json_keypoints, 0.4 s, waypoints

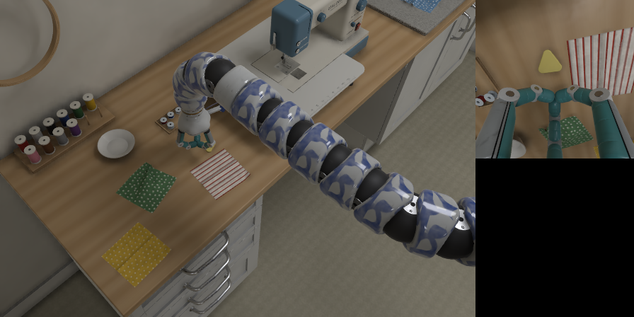R 900 -23 46, 0 0 -100, -69 73 0, 2, tips 0 -9 133, 8 5 133, -7 4 133. Camera 260 459 1076, 41 -42 -81, -71 -70 0
{"arm": {"points": [899.7, -22.2, 165.6, 907.4, -30.5, 45.6, 892.4, -14.6, 45.6], "thumb": [0.0, -9.5, 132.7], "index": [7.9, 4.6, 132.7], "middle": [-7.1, 3.9, 133.0]}}

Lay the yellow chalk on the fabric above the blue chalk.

{"arm": {"points": [898.2, -56.5, 146.4, 922.2, -76.6, 26.4, 873.7, -36.8, 26.4], "thumb": [0.0, -29.3, 132.9], "index": [25.6, 14.4, 132.9], "middle": [-25.7, 14.8, 132.3]}}
